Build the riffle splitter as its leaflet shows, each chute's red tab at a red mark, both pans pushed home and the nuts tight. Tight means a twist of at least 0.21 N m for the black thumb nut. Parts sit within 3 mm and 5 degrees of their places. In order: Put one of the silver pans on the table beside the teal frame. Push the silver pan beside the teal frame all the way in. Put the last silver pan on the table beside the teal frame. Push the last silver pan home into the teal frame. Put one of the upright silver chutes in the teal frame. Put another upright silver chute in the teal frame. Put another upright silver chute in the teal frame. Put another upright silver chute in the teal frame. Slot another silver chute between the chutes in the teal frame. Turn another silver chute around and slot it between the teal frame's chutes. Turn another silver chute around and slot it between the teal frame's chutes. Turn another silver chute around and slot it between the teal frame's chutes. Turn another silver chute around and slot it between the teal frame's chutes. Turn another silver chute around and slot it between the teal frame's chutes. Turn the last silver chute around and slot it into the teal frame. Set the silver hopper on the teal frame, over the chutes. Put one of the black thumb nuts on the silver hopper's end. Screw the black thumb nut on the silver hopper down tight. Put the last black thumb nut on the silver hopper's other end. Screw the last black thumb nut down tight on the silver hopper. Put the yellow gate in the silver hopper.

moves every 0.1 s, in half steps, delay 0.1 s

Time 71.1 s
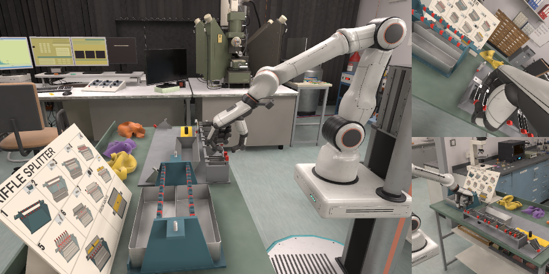C520 R525601477501600501400501495013t525542655i525591656m509562605r486557594l470556585e653496487

R499512506
R499506503
hold
hold
hold
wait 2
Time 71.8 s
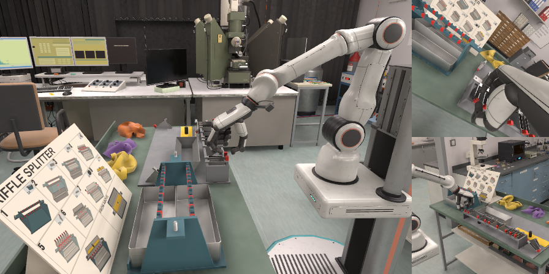C520 R525603478500600501400500494013t525542655i525591656m509562605r486557594l470556585e652496487

R502500499
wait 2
R500502500
R500512500
R501522502
R503528501499500498500
